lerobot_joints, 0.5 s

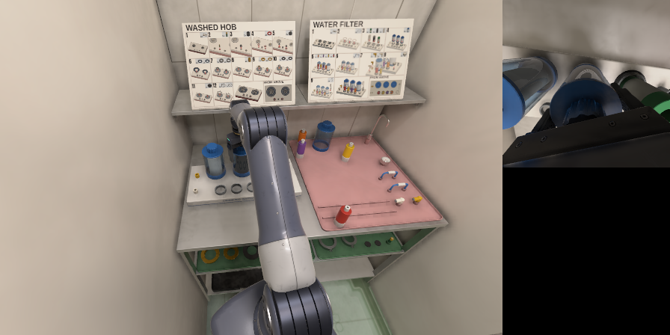R joints 13 58 48 0 74 -19, 654 -137 140, 0 0 -100, 10 -99 0, 92. Torso joints 509. Base. Camera 15 118 738, 64 -30 -70, -43 -90 0
{"j1.pos": 13.0, "j2.pos": 58.0, "j3.pos": 47.5, "j4.pos": 0.1, "j5.pos": 74.3, "j6.pos": -19.1, "grip.pos": 83, "t1.pos": 509.0, "forward.pos": 0.0, "left.pos": 0.0, "turn_left.pos": 0.0}

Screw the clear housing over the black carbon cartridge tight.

{"j1.pos": 13.0, "j2.pos": 58.5, "j3.pos": 46.7, "j4.pos": 0.0, "j5.pos": 74.8, "j6.pos": 40.2, "grip.pos": 76, "t1.pos": 509.0, "forward.pos": 0.0, "left.pos": 0.0, "turn_left.pos": 0.0}
